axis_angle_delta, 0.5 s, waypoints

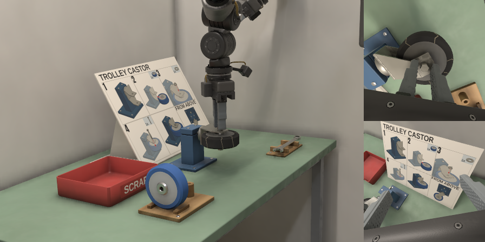R 604 -263 369, 66 39 -63, 54 -84 5, 110. L 504 13 134, 0 0 -100, -67 74 0, 21. Base. Camera -53 1321 472, 44 -87 -22, -89 -45 -4

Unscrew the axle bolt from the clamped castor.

right position: 0.0 0.0 0.0; rotation: -0.22 -0.97 0.08 0.1
left position: 0.0 0.0 0.0; rotation: 0.00 0.00 -1.00 8.5; gripper: 0.0
base: 0.0 0.0 0.0
